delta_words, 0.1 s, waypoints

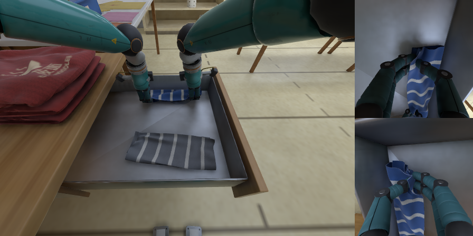R 73 349 399, 16 97 18, 4 17 -98, 0, tips 0 -9 143, 12 4 147, -12 3 146. L -126 352 387, 0 99 16, -2 -16 99, 0, tips 0 10 145, 12 -4 147, -12 -4 146. Base. Head 0 52. Camera 1038, 0 79 62, 100 0 0

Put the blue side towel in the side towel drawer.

R right 1 up 1 tipaway 1t500523487i500478488m500480488 L left 1 up 1 near 1 tipaway 0t500472483i500523487m500520489 B500500500 E500500
